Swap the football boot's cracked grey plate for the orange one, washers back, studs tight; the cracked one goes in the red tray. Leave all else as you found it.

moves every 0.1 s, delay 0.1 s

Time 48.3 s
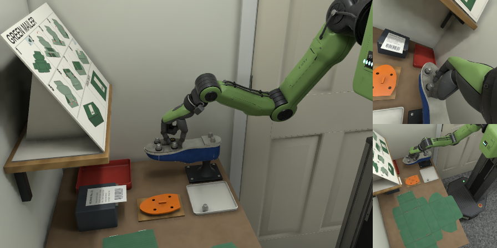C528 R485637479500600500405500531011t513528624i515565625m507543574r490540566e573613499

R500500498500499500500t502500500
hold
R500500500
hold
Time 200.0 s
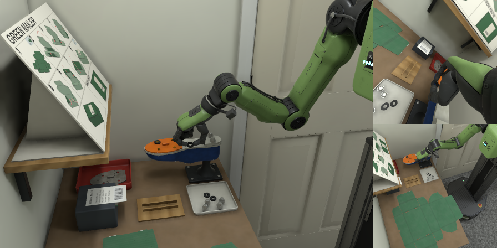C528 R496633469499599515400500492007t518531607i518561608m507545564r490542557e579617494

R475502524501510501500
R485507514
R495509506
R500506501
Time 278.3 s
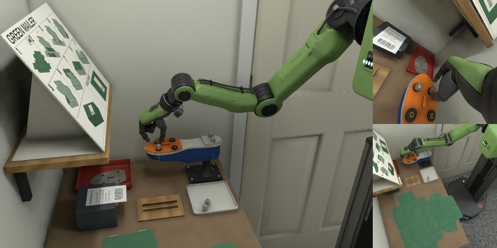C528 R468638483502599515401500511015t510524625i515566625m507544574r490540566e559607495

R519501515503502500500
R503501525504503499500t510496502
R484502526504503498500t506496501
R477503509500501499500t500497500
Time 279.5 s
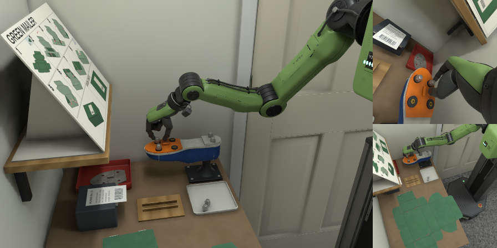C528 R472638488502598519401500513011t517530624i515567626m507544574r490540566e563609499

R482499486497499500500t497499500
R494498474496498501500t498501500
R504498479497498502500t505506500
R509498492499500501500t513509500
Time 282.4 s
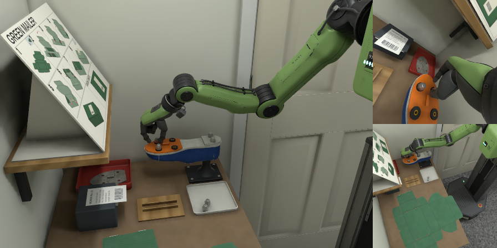C528 R469638484502599516401500511011t512529624i515566626m507544574r490540566e560608495

hold
Rt501500500
Rt499499500
Rt497497501
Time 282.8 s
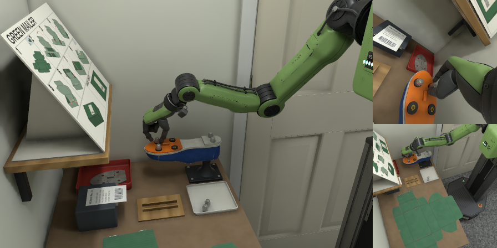C528 R470638486502598517401500512008t519531624i515566626m507544574r490540566e561608497

R501500500500500500500t496497501
hold
hold
hold
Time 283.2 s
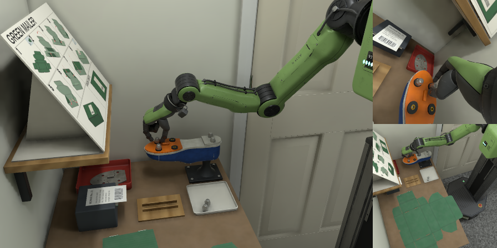C528 R470638486502598517401500512011t515528625i515566626m507544574r490540566e561608497

R500496500500501500500
R500491500
R499485500500501500500
R500482499500502500500
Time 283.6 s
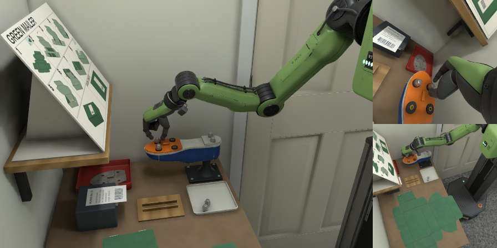C528 R470636486503598517401500514012t515528625i515566626m507544574r490540566e561608497

R503484496500501500500
R508489490500498500500
R517495478499494500500
R526499468499490500500
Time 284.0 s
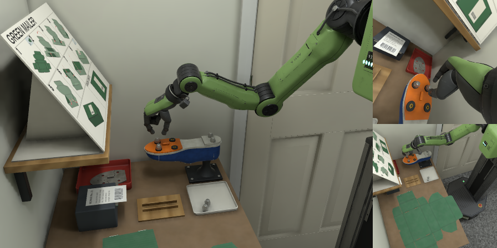C528 R472630483502599517401500512012t515528625i515566626m507544574r490540566e560607496

R531502462498488500500
R532502460497488500500
R532504460496489499500
R532507461495489499500
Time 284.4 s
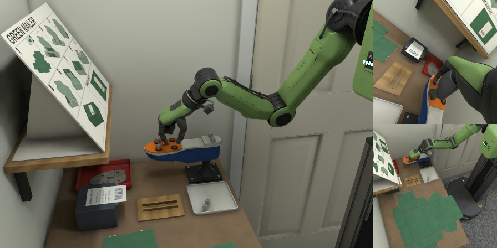C528 R485630467499599513400500495012t515528625i515566626m507544574r490540566e569614491

R532515466495490499500
R533523472495492499500
R532531478495494499500
R530537482495495499500
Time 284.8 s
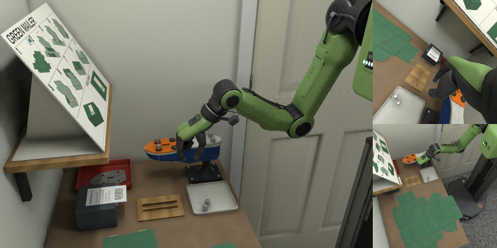C528 R499638454499600506402500482012t515528625i515566626m507544574r490540566e582620483

R527541485496496499500
R524542488497496499500
R516538492498498499500
R508534496
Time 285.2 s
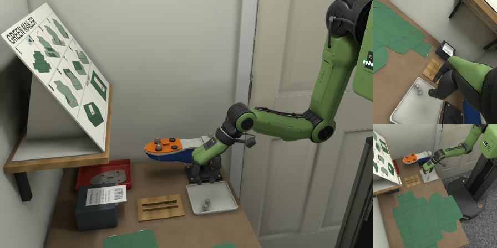C528 R510655448500600501403500476012t515528625i515566626m507544574r490540566e599623481

R502525498499500500500
R501516499
R500507499
hold
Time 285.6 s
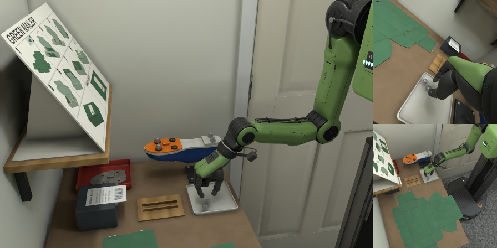C528 R512665448501600500403501476012t515528625i515566626m507544574r490540566e603623481

hold
hold
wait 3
R499505500
R499511499500499501500
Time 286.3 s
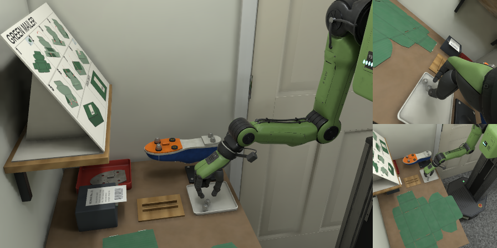C528 R511665448500600500403500476012t515528625i515566626m507544574r490540566e603623481

R499515499
R500514500
R500511500
R500507500
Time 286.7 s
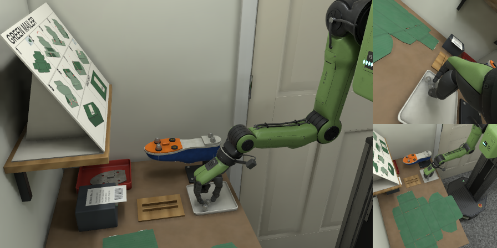C528 R511671447500600500403500475012t515528625i515566626m507544574r490540566e603623480

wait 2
R500500500
hold
Rt500505500i501495500
Rt500506500i501494500
Rt500506500i501494500
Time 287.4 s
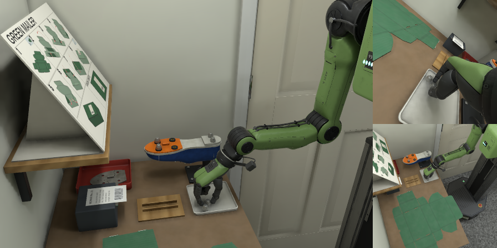C528 R511672447500600500403500475010t515529625i515564626m507544574r490540566e603623480

Rt500501500i500497500
Rt500505498i500494498
Rt501510497i501490497m500500497r500500497
Rt501513496i502489496
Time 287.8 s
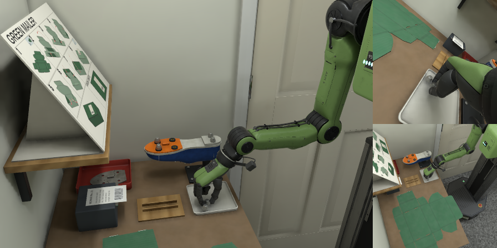C528 R511672447500600500403500475006t515532625i515561626m507544574r490540566e603623480

R500498500m500500497r500500497
R500496500t502513496i502488496m500500497r500500497
R500492500m500500497
R500489500m500500497r500500497
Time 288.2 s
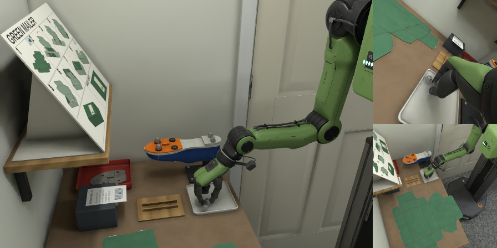C528 R511671447500600500403500475004t515533624i516560625m507544570r490541562e603623480

R500485500
R500479500m500500497r500501497
R497468502500502500500
R493457506500504499500
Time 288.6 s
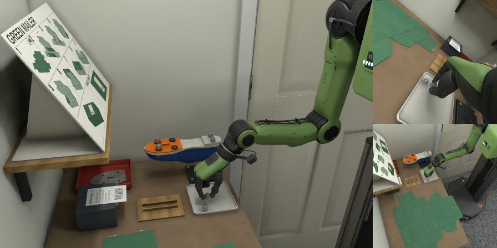C528 R511665447499600500403499475004t515533624i516560625m507544567r490541558e603623481

R487453511500507499500m500500497r500501499
R482454515500509500500
R480455518500511500500
R479458520500513500500m500501499r499501499
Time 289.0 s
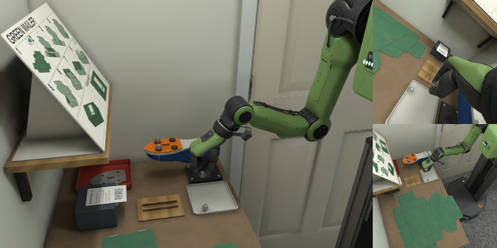C528 R506646452500600500401500484004t515533624i516560625m507544563r490542557e594622483

R477468525500515499500
R475479531501517499500
R474488535501518500500
R475494536500517501500
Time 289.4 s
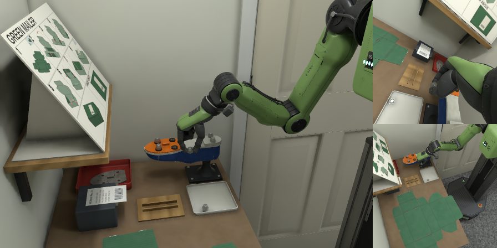C528 R496631462500600500400500507005t515533624i516560625m507545562r489543556e579618489

R478497532500515500500
R481499527500513500500
R487502519500508500500
R493505511501504501500
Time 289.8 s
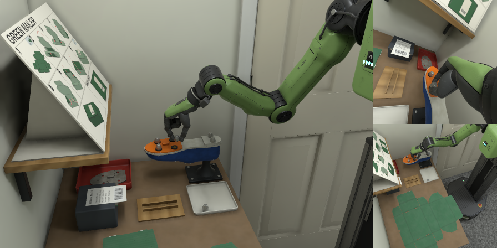C528 R486630475500600499404501529005t515533624i516560625m507545562r489543556e570613497

R498504505
hold
hold
hold
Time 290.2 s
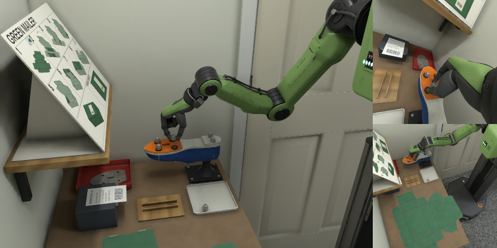C528 R484631478500600500405500533005t515533624i516560625m507545562r489543556e570612499

hold
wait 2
R501503500501497502500
R502506500502493504500
R502506500503492506500
